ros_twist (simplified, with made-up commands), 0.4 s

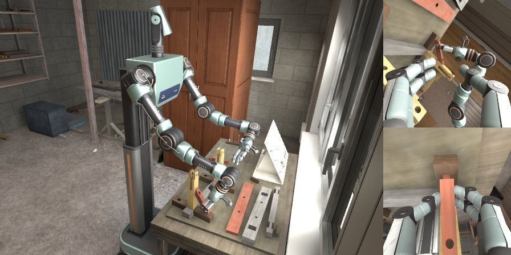R 475 -269 89, -45 6 -89, -15 -99 1, 17, tips 0 -16 145, 12 17 146, -12 17 146. L 552 -15 232, -12 -89 -43, 54 -42 73, 39, tips 0 28 146, 12 -27 146, -12 -27 147. Base. Camera 781 -1169 915, -37 84 -40, 91 41 3

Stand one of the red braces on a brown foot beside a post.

right_twist: {linear: {x: 0.005, y: -0.001, z: -0.012}, angular: {x: 0.00, y: 0.00, z: 0.00}}
right_gripper: {position: 0.002}
right_thumb: {thumb_x: 0.000, thumb_y: 0.000, thumb_z: 0.000}
right_index: {index_x: 0.000, index_y: 0.000, index_z: 0.000}
right_middle: {middle_x: 0.000, middle_y: 0.000, middle_z: 0.000}
left_twist: {linear: {x: 0.000, y: 0.000, z: 0.000}, angular: {x: 0.00, y: 0.00, z: 0.00}}
left_gripper: {position: 0.039}
left_thumb: {thumb_x: 0.000, thumb_y: 0.000, thumb_z: 0.000}
left_index: {index_x: 0.000, index_y: 0.000, index_z: 0.000}
left_middle: {middle_x: 0.000, middle_y: 0.000, middle_z: 0.000}
cmd_vel: {linear: {x: 0.000, y: 0.000}, angular: {z: 0.000}}
